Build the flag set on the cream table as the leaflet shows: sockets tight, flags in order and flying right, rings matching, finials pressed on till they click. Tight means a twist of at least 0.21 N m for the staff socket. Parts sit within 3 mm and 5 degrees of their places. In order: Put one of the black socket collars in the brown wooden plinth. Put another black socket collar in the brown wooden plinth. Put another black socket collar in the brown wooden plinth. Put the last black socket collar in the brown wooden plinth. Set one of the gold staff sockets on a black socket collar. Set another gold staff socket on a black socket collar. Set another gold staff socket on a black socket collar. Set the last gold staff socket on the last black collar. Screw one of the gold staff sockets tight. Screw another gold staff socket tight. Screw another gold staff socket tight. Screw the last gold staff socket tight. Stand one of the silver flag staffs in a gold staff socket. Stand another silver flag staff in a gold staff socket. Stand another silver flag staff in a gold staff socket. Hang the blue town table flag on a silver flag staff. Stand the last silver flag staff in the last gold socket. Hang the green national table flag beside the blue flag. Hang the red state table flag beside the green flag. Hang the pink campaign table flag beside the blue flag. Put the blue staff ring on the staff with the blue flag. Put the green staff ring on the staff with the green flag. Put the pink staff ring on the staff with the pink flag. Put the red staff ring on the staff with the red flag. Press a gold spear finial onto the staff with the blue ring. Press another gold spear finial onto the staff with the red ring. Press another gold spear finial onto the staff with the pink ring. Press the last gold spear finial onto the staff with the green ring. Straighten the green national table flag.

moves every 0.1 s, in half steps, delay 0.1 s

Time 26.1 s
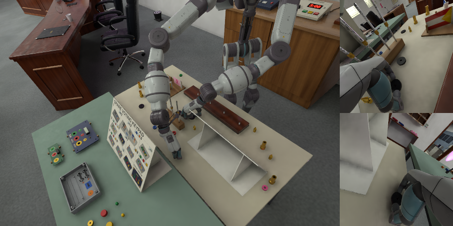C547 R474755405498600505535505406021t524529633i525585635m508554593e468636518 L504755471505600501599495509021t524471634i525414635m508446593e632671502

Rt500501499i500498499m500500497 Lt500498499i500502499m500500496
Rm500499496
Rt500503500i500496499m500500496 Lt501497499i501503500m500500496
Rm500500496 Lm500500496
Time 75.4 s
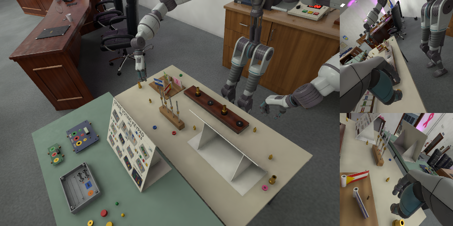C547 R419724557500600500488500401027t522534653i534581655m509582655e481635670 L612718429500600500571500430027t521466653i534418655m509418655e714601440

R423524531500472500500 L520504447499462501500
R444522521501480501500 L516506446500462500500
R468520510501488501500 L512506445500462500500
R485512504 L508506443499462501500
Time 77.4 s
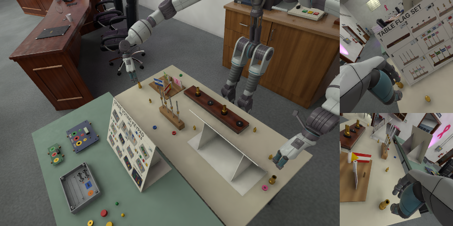C547 R400730565500600500511500401027t522534653i534581655m509582655e478642653 L603725363500600501580499560027t521466653i534418655m509418655e702611434

L474518441496470499500
L484520459497478497500
L490518476499486499500
L494514489
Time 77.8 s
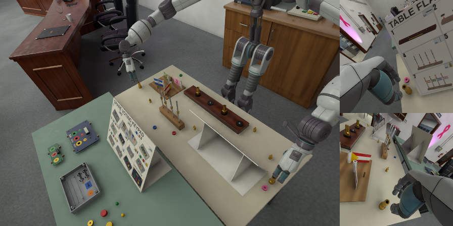C547 R400730565500600500511500401027t522534653i534581655m509582655e478642653 L598729351500600501565499576027t521466653i534418655m509418655e693616430

L497506494497498500500
L499500499
hold
hold
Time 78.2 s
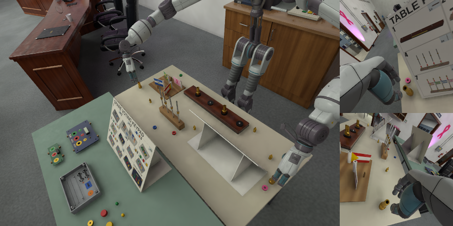C547 R400730565500600500511500401027t522534653i534581655m509582655e478642653 L597731349500600500562500578027t521466653i534418655m509418655e691618430

hold
R507508501500498500500e500496503 L494508506
R514518505 L487518510
R518528507 L485528513
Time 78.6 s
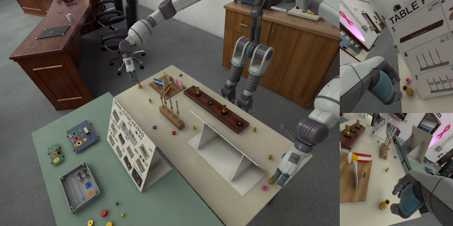C547 R401731565500600500511500401027t522534653i534581655m509582655e478642653 L597731350500600500562500578027t521466653i534418655m509418655e691618430

R520538508 L485536513
R511544505 L490544510
R504548501 L496548504
R501540499 L501542499
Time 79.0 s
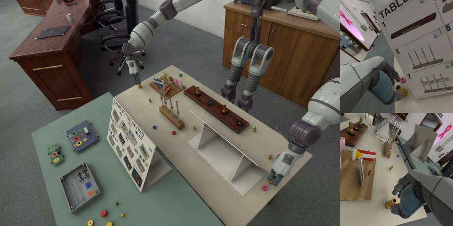C547 R404738567500600500512500401027t522534653i534581655m509582655e480645654 L594739352500600500563500578027t521466653i534418655m509418655e688622430

R501528499 L499532499
R499514501
L501504501
R500500500
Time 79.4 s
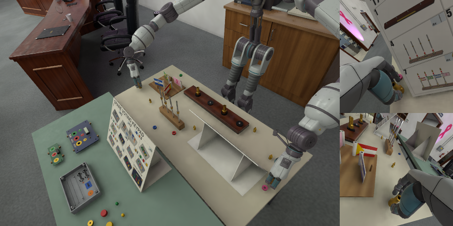C547 R404745566500600500512500401027t522534653i534581655m509582655e481648651 L594745352500600500563500578027t521466653i534418655m509418655e685626429

Rt500501501i500497500m500498500 Lt500498500i500503500m500502500
Rt500504501i500493500m500495500 Lt500494500i500506500m500505500
Rt500505500m500495500 Li500506500m500505500
Rt500507500i500493500m500494500 Lt500495500i500507500m500506500
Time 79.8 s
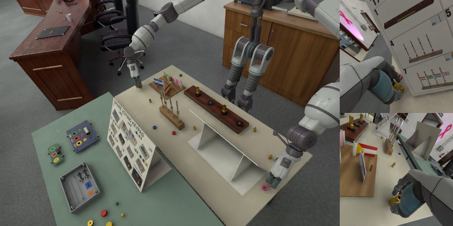C547 R404745566500600500512500401023t522535654i534578655m509580655e481648651 L594745352500600500563500578022t521463653i534421655m509420655e685626430

Rt500506500i500493500m500495500 Lt500500499i500507500m500505500
Rt500501500i500493500m500494500 Lt500501500i500507500m500506500
Rt500499499i500498499m500494500 Lt500496499i500503499m500502499
Rt500506498i499495498m500498499 Lt501488497i499503498m500503498
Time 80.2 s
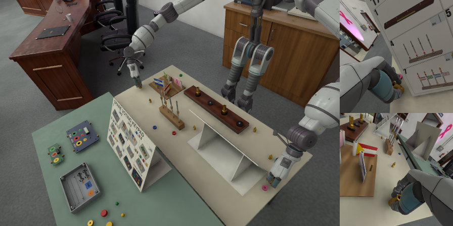C547 R404745566500600500512500401011t522540654i534571656m509573655e481648651 L594745352500600500563500578014t521462653i534429656m509427655e685626430

Rt501515497i499494498m500498498 Lt502481495i498505497m499505497
Rt501518496i499493498m500497498 Lt502481495i498508497m499507497
Rm499495498 Lt502483495
Rt502514496i498492497m499494497 Li498510496m500508496
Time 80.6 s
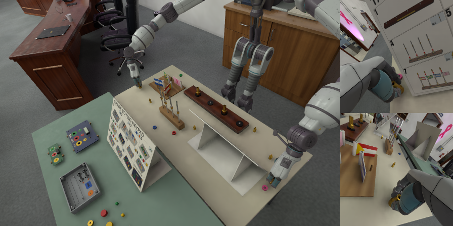C547 R404745566500600500512500401009t521542654i535570655m509573655e481648651 L594745352500600500563500578009t521457653i534428655m508427654e685626430

Lt503485495
hold
hold
hold
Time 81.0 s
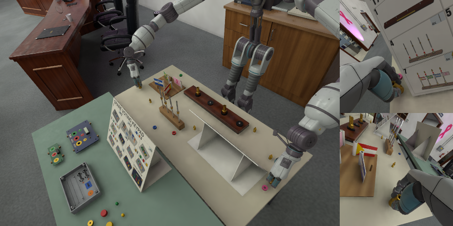C547 R404745566500600500512500401008t521542654i534569655m508572654e481648651 L594746352500600500563500578008t520457653i534429654m509427654e685626430

hold
L500498500
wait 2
R503490497 L501484501
R507478493500498500500 L501468501
R521470476500494500500e494480509 L500438500
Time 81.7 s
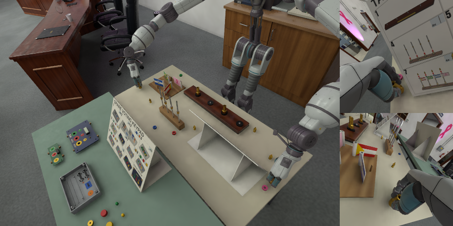C547 R405744566500600500512500401008t521542654i534570655m508572654e481648652 L594744352500600500562500578008t521457653i534429654m509428654e686625430

R538470458500490500500 L501416501
R554472436500484500500t503515495i498491497m500493497 L500398500
R564476423500480500500t504517494i497490496 L500396503
R571480416500480500500t504519494i497489496m500492496e493496476 L497400509
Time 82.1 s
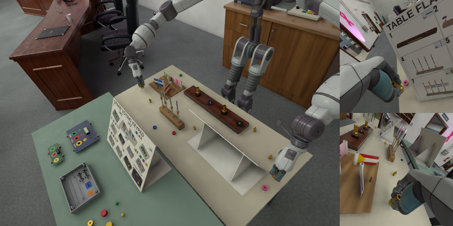C547 R413738555500600500521500402008t521543653i535570655m509572654e480645653 L594725352500600499562500578008t521457653i534429654m509428654e692618430

R571482416500480500500e492494470 L496412518501504501500
R571484416500480500500e492500462 L492438540501508501500
R571486416500480497500e492504456 L490468562501510499500
R574488418500480497500e492506456 L484494585501514499500
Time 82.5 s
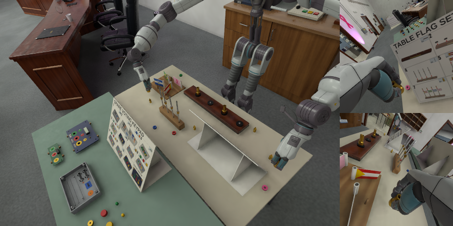C547 R428734537499600500535501406008t522543653i534570655m509572654e478644646 L593710358500600500565500576008t521457653i534429654m509428654e700610433

R574486418500478500500e495504456 L479508599500518500500
R577486424500478500500e498502456 L479516605500520500500
R582486427500480500500e498504456 L479518608503518500500
R588488432500480500500e499506460 L482520608503518500500
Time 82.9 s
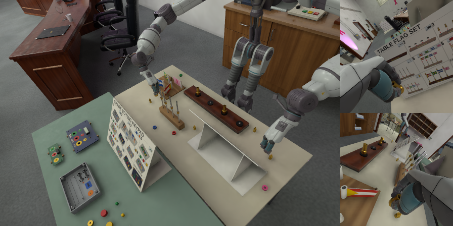C547 R445732521500600500549501413008t522543653i534570655m509572654e477645637 L589711379500600499574501567008t521457653i534429654m509428654e704607435

R590488436499478499500e499504460 L480518606501520501500
R591486441499478499500 L479516605501520501500
R594486446500478500500 L479518608501518499500
R600488452500478500500 L479520608501518499500
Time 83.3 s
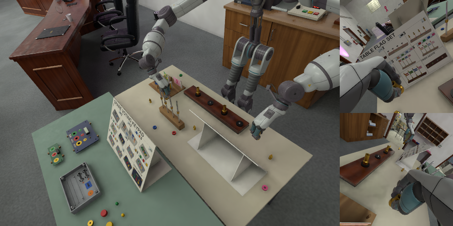C547 R464729507499600500562500422008t522543653i534570655m509572654e477646629 L584715401500600499583501556008t521457653i534429654m509428654e706607436

R601486456500478500500e502502466 L480518606503518500500
R604488462500480497500e501500467 L480516606501518501500
R604486467500480497500e502502469 L480518604500518500500
R609490474501480499500e505506469 L482526594501518499500t504484495i498509497m500507497
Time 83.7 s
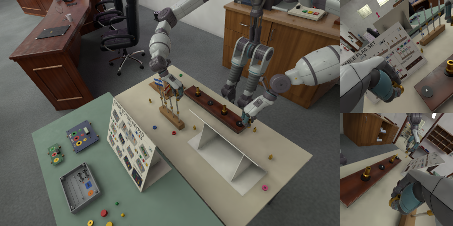C547 R486727498500600500574500432008t522543653i534570655m509572654e478647621 L580719424500600499589501545008t521457653i534429654m509428654e705609435

R607488476500480500500e505506469 L483530578503514500500
R609488477499480499500e507506465 L491532550501508501500
R609492480501478499500 L496530524500504500500
R609490477500478500500 L500516506e490504496
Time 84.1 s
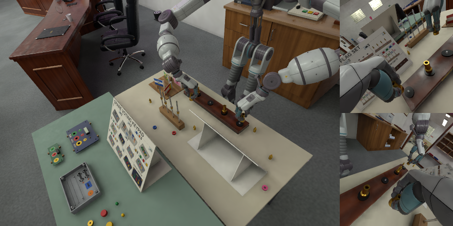C547 R509725493499600500583500444007t522543653i534570655m509572654e479648614 L577726438500600500593500537008t522457653i534429655m509428654e701614434

R607496479500480500500 L501506501e494498497
R599504482500482497500 Le499496499
R583504483500484497500
R558512489500490500500
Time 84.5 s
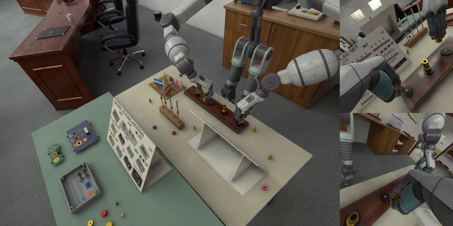C547 R530724489500600500590500457007t522543653i534570655m509572654e481651605 L577727438500600500593500537008t522457653i534429655m509428654e700615433

R534516494500494500500
R513510498
hold
hold
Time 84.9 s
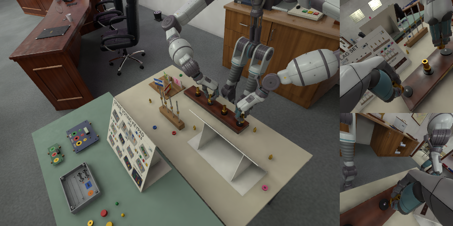C547 R537727488500600500592500461007t522543653i534570655m509572654e484653600 L577727438500600500593500537008t522457653i534429655m509428654e700615433

hold
hold
Rt501518494i497488496 L500500500
L500500500
hold
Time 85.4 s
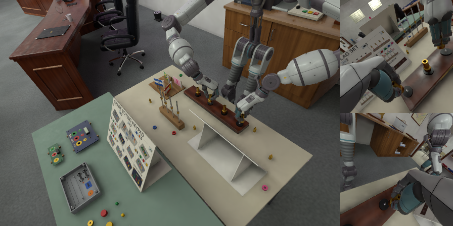C547 R537727488500600500592500461007t522543653i534570655m509572654e484653600 L577727438500600500593500537008t522457653i534429655m509428654e700615433

hold
R503504506 L499512510
R504512513 L497524520
R506522520 L496530518
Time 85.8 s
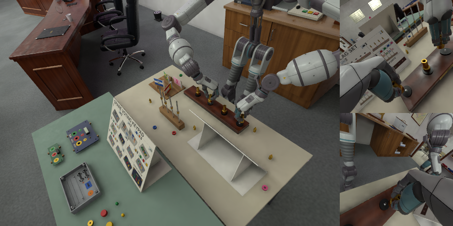C547 R537728489500600500592500461007t522543653i534570655m509572654e484653601 L577729440500600500593500537008t522457653i534429655m509428654e700615433

R506522520 L495524511501500501500
R506520514 L494518503
R506516506 L497512497
R504512499 L500508497
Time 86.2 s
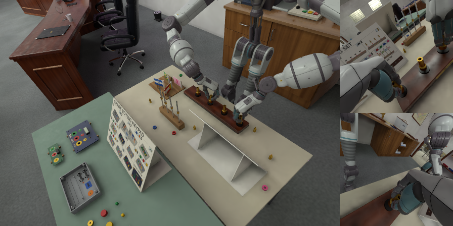C547 R538732492500600500592500461007t522543653i534570655m509572654e484656604 L576734442500600500593500537008t522457653i534429655m509428654e697619433

R504510496 L500506500t502484495m499506498
R503510497 L500504500
R504510499i498492496m500495498
Re499500499
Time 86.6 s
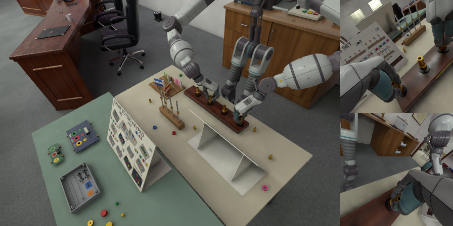C547 R538733492500600500592500460008t522540654i533567655m509570653e485657603 L576735442500600500593500537008t522457653i534429654m508428654e697619433

hold
hold
R503508497500516500500 L500504500499516499500
R501508496500530500500 L501504501499532499500
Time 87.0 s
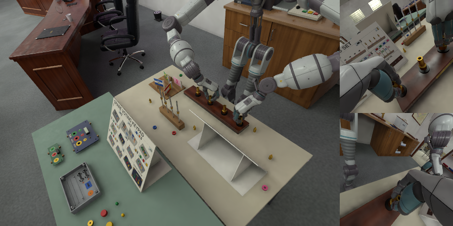C547 R538734492500600500591500459008t522540654i533568654m509570653e485656603 L576735442500600500593500536008t521457653i534429654m508429654e697619433

R500508497500532500500 L501504501500540500500
R500508500500528500500 L500506500503542500500
R499508501499524499500 L500504500501542499500
R500508503499520499500 L500504500500540500500
